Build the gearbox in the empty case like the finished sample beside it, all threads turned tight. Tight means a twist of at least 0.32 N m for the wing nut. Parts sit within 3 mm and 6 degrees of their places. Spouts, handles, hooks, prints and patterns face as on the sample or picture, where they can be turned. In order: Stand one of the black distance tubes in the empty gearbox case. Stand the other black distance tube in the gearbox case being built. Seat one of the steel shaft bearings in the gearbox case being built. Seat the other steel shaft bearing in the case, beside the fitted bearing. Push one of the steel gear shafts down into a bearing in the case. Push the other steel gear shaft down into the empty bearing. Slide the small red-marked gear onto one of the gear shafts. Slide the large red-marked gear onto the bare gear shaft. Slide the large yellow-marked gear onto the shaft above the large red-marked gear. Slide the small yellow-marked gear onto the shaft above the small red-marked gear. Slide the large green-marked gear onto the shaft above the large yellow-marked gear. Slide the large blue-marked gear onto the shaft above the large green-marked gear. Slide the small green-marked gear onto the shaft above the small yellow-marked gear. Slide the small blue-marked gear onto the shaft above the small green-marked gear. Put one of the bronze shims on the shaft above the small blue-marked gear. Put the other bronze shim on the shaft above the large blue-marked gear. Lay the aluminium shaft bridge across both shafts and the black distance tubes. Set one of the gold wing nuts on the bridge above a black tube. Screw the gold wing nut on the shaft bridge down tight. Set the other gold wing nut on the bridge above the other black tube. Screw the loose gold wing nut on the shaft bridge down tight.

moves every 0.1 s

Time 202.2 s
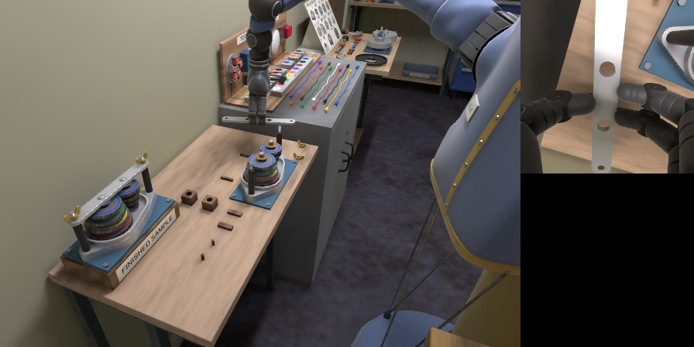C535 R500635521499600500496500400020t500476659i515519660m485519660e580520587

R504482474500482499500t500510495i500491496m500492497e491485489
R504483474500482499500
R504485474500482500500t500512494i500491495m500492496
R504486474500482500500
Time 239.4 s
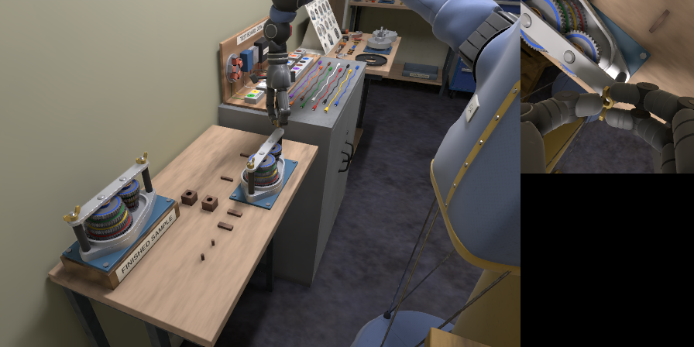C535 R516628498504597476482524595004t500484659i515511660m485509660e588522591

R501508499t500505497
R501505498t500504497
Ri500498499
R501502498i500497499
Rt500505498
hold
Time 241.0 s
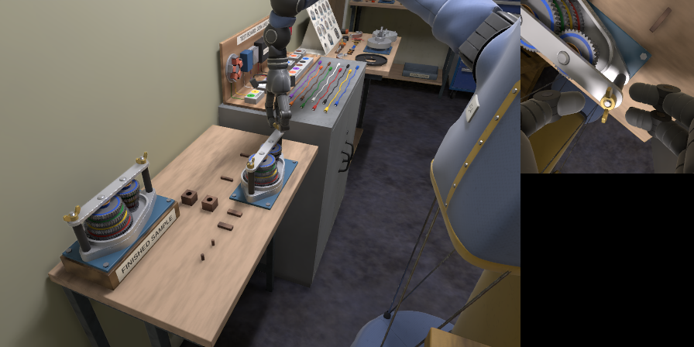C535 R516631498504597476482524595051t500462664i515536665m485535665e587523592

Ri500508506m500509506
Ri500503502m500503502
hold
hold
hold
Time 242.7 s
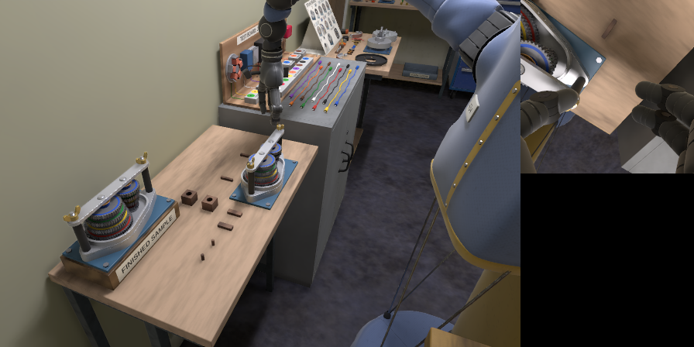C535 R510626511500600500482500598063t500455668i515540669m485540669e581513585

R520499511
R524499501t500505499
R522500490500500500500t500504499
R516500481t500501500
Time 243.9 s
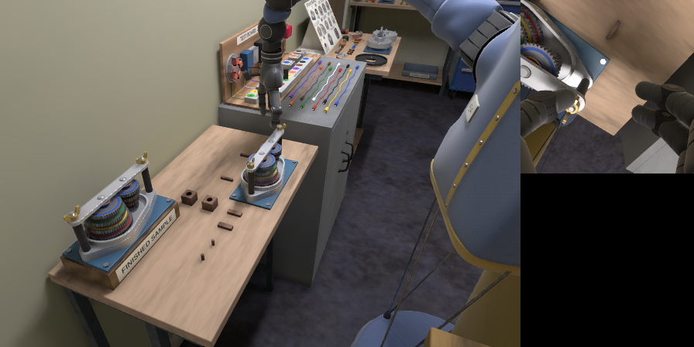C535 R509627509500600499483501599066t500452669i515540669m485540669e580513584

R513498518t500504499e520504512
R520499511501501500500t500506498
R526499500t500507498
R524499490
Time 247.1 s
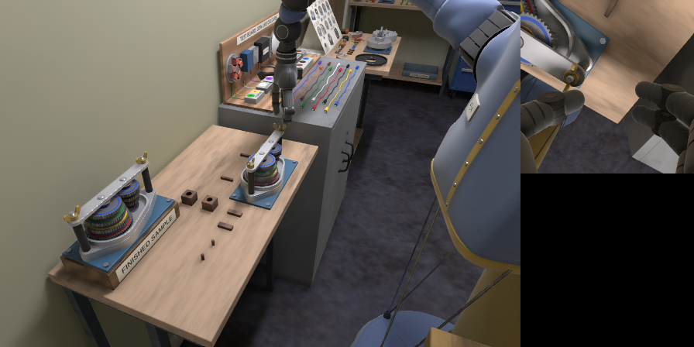C535 R519627510499600500488500599055t500463666i515540669m485540669e586514588

R493500478t500496501
R484500484t500495502
R479499494t500494502
R480499501t500497500i500496494m500496494
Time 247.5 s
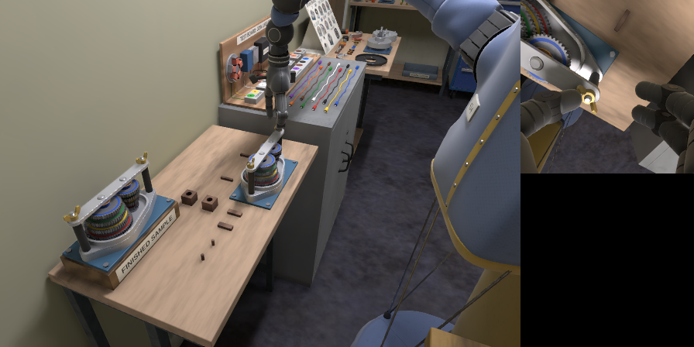C535 R513628504500600500487500599059t500459667i515540668m485540668e579512583

R493499497t500499499i500488491m500488491e497500498
R506499488i500488493m500489493e498498498
R513498482t500502499i500502501m500502501e497499498
R513498482500501500500t500506496i500501499m500501499e497499498
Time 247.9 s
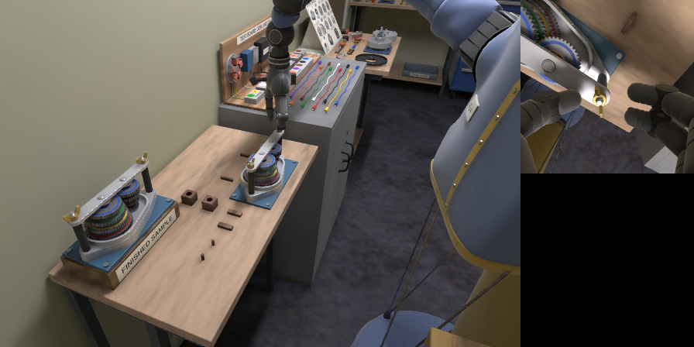C535 R514628499500600500488500599050t500460665i515532662m485532662e576511581

R509499489t500503495i500495498m500495498
R503499496t500509494i500493498m500493498
Rt500502496i500501499m500501499
Rt500504497i500501499m500501499
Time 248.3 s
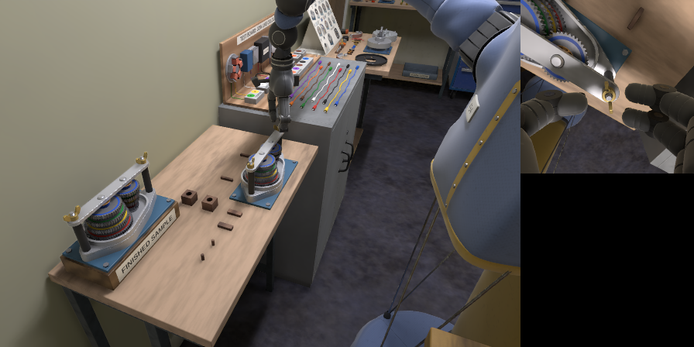C535 R516628498500600500488500599039t500467658i515529660m485529660e575511581

Rt500503500i500496500m500495500
R501499498500499500500t500506500i500495500m500495500
R501500498500497500500i500496500m500496500
R501502499500494500500t500504500i500497500m500497500
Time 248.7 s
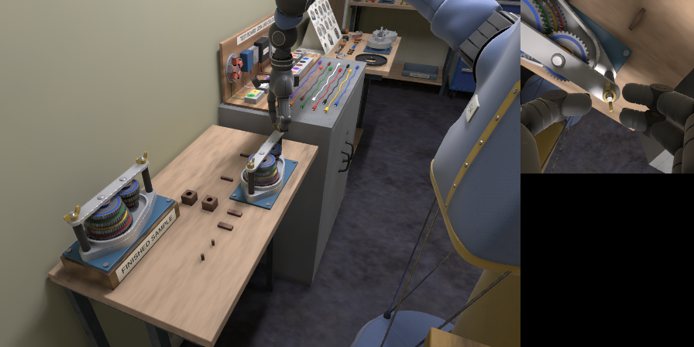C535 R516628498500600500485500599029t500473658i515524660m485524660e575511581

R501504500500490500500t500503500
R501506500500489500500t500500501i500500501m500500501
R500506499500489501500t500502499i500497499m500497499
R500504499500491501500t500501500i500499500m500499500
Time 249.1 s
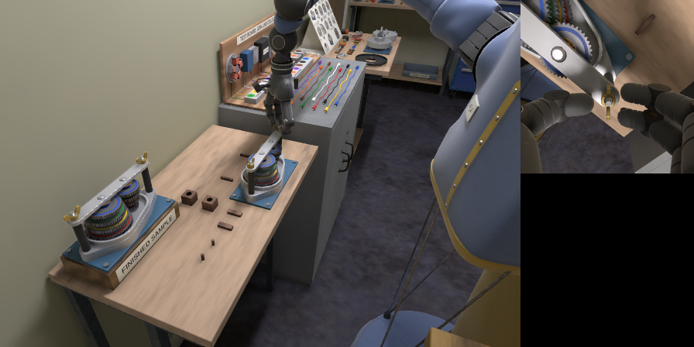C535 R516631498500600500470500595025t500475658i515522660m485522660e575513581

R501502499500494500500t500503499i500497499m500497499
Rt500501500i500501500m500501500
hold
Rt500502501i500498501m500498501
Rt500504500i500496500m500496500
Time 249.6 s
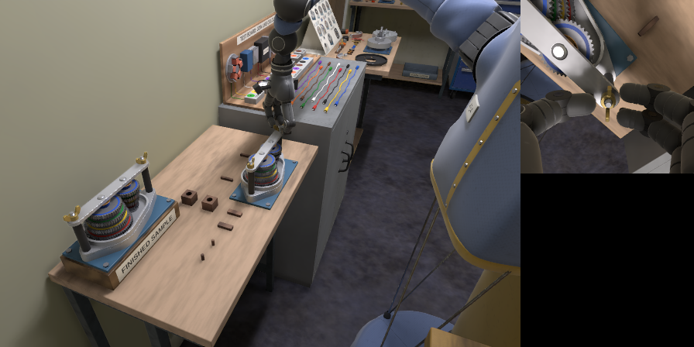C535 R516632498500600500467500594021t500477659i515521660m485521660e575513581

Rt500505500i500495500m500495500
Rt500504500i500495500m500495500
Rt500503500i500495500m500495500
Rt500503500i500495500m500495500
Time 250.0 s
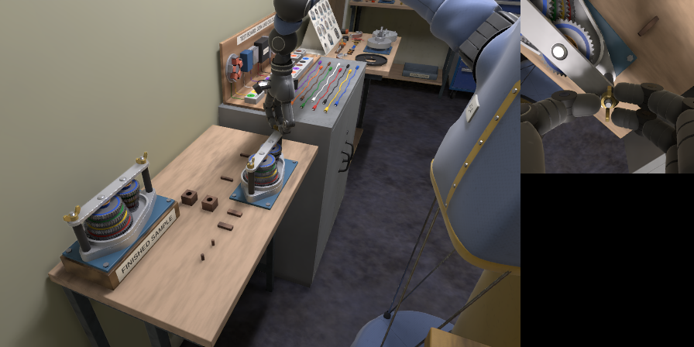C535 R516632498500600500467500594010t500482658i515515660m485515660e575513581

Rt500503500i500495500m500495500
Rt500501500i500495500m500495500
Rt500501499i500499499m500499499
Rt500508495i500494496m500494496
Rt500515491i500489493m500489493
Rt500517489i500486492m500486492
R501498499500501500500
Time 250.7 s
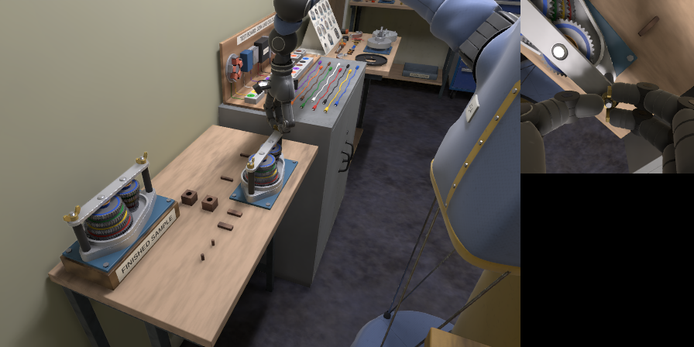C535 R516632498500600499467500594004t500485658i515511659m485511659e575513581

R500498499500516500500t500517490i500485492m500485492e501501501
R500498499501535500500
R500498499501546500500e500504502
R500499499500549501500t500517489
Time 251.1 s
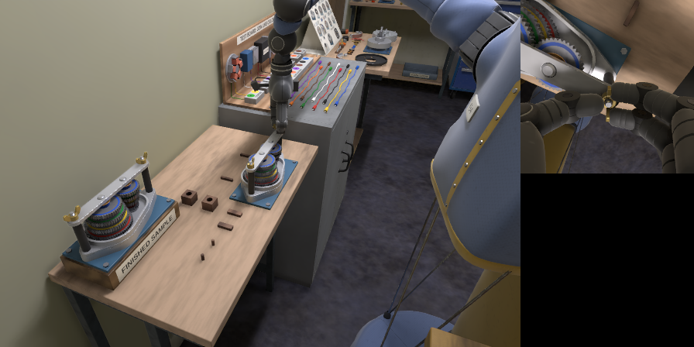C535 R516632498500600499509501600004t500485658i515511660m485511660e575514582

R500499499501549501500e501504503
R500499499501548500500
R500499499500549499500e499504501
R500499499500549500500
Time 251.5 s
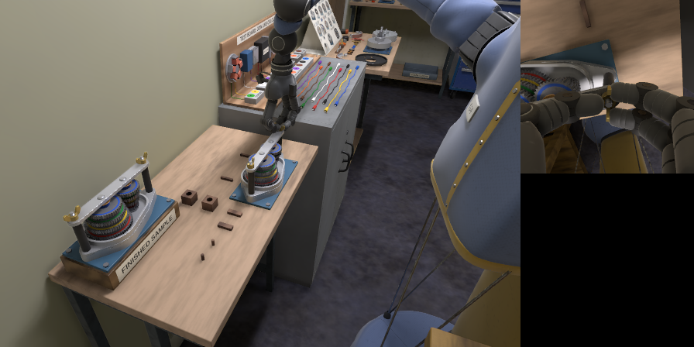C535 R515632498500600499572501569004t500485658i515511660m485511660e575515582

R501499499501549500500
R501499499500549499500e500504501
R501499499500549499500
R501499500500549500500
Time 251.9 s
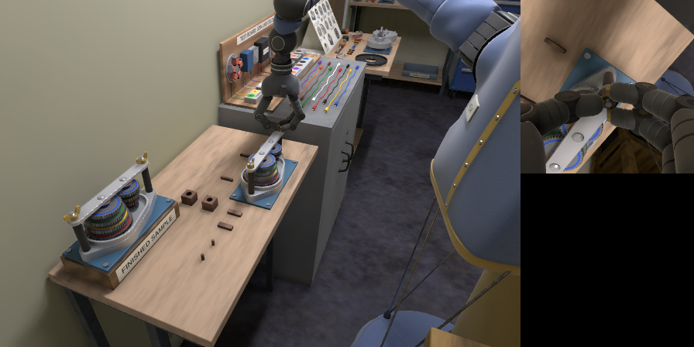C535 R515632498499600499600501504004t500485658i515510660m485512660e575517583

R501499500500549500500i500487492m500483490e500505501
R501499499500549499500
R501499499501545499500
R501499499501528499500
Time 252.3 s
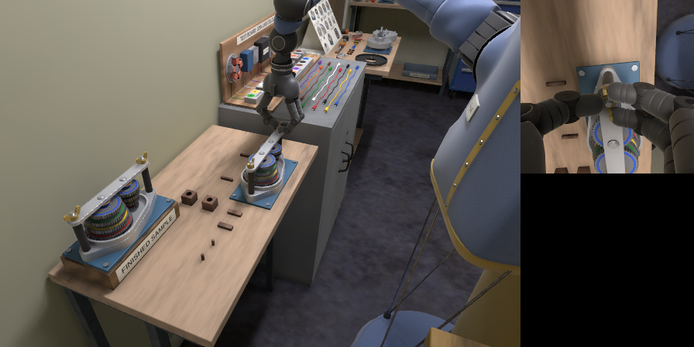C535 R515631499499600500580501440005t500485658i515508659m485516661e575518584

R501499498500511499500i500491493m500478488
R500500498
hold
Rt500513492i500494496m500483491
Rt500504498i500498499m500494498
Rt500499500i500501500m500501500
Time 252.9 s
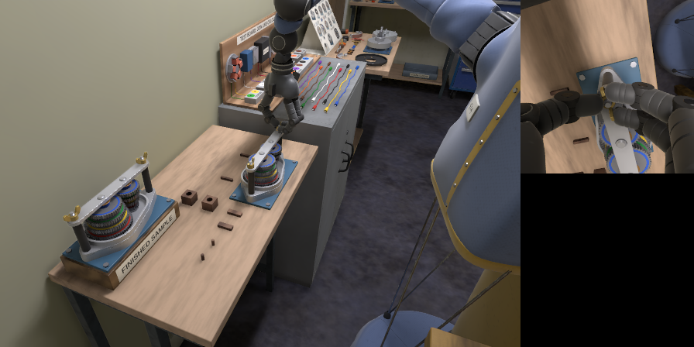C535 R515631499499600500575500433005t500484658i515507659m485517662e575519584

Rt500497500i500503500m500502500
Rt500496500i500504500m500503500
Rt500495500i500506500m500503500
Rt500492500i500514501m500508499
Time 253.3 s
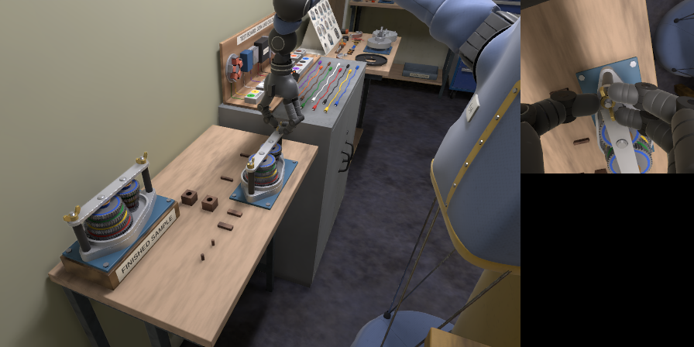C535 R515632498500600499574500433013t500480658i515511659m485521662e574519583

Rt500494500m500508498
Rt500497500m500503498
Rm500498499
R501498499m500497500e502498500
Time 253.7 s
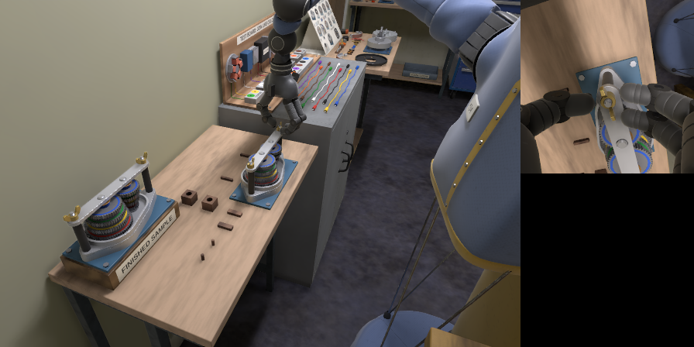C535 R515632498500600499574500433027t500475658i515523660m485526660e574519583

R501495499i500501500e504492499
R501489499e506486498
R501481499e509480497
R501474499e511477496
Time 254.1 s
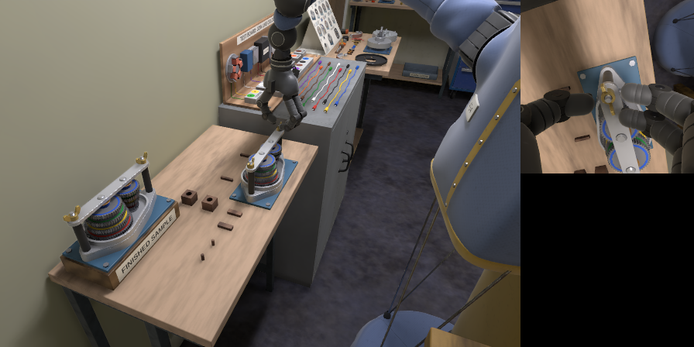C535 R515629499500600499574500433026t500475658i515523660m485524660e576512582

R501466499e515469493
R501462499t500495500i500505500m500505500e516468492
R501464498t500488502i500514504m500513504e514478496
R500472499t500485510i500521517m500521517e510488498
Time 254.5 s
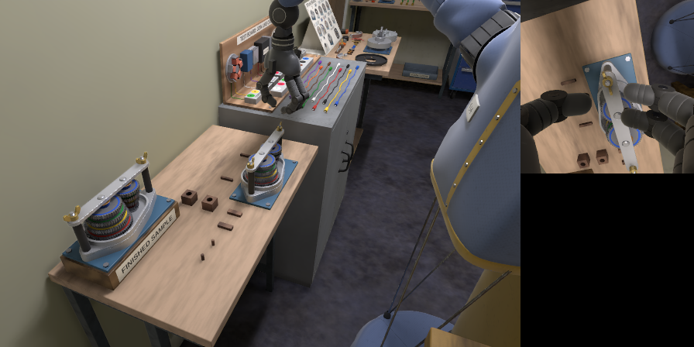C535 R516613498499600499574500433037t500470659i515529661m485529661e582500579

R500481500t500484516
R500488499m500509509
hold
R501497498
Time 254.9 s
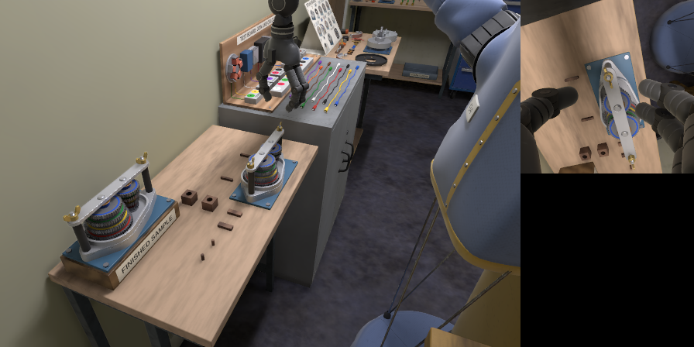C535 R515608499500600499574500433070t500454675i515546677m485546676e584497578

hold
Rt500499500
Rt500499500
hold
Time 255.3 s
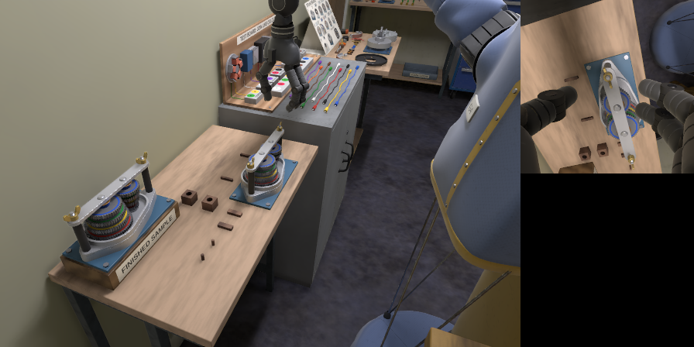C535 R515608499500600499574500433070t500453675i515546677m485546676e584497578

hold
hold
hold
hold
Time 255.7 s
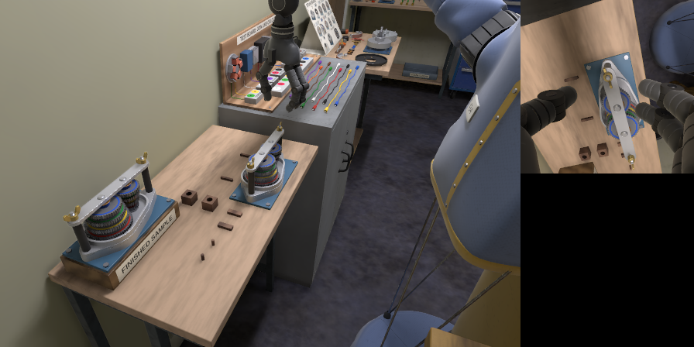C535 R515608499500600499574500433071t500453675i515546677m485546676e584497578

hold
hold
hold
hold
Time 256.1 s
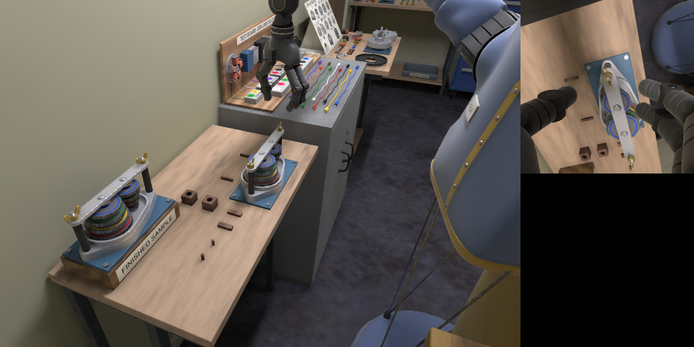C535 R515608499500600499574500433071t500453675i515546677m485546676e584497578

done
